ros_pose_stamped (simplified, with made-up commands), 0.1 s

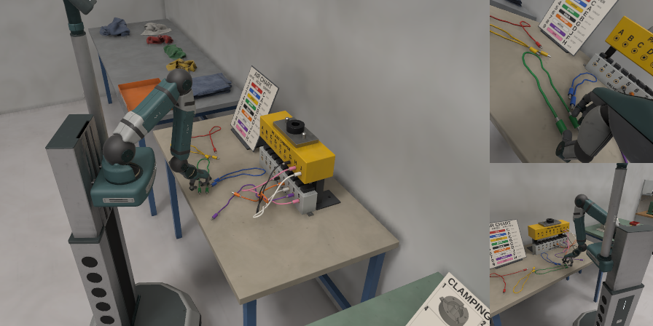R 302 276 845, -10 11 -99, 83 55 -2, 17, tips 17 24 107, 17 70 108, 7 43 74. Base. Camera 516 -1315 2060, 0 83 -56, 100 0 -1
pose: {position: {x: 0.3024, y: 0.2759, z: 0.8454}, orientation: {x: -0.471, y: -0.879, z: -0.027, w: 0.070}}
gripper: {position: 0.0175}
thumb: {thumb_x: 0.0171, thumb_y: 0.0242, thumb_z: 0.1066}
index: {index_x: 0.0171, index_y: 0.0700, index_z: 0.1079}
middle: {middle_x: 0.0067, middle_y: 0.0434, middle_z: 0.0737}
base: {forward: 0.0000, left: 0.0000, turn_left: 0.000}

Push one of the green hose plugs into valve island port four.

pose: {position: {x: 0.2976, y: 0.2833, z: 0.8205}, orientation: {x: -0.459, y: -0.885, z: -0.033, w: 0.069}}
thumb: {thumb_x: 0.0172, thumb_y: 0.0240, thumb_z: 0.1066}
middle: {middle_x: 0.0067, middle_y: 0.0434, middle_z: 0.0738}
base: {forward: 0.0001, left: 0.0000, turn_left: 0.000}
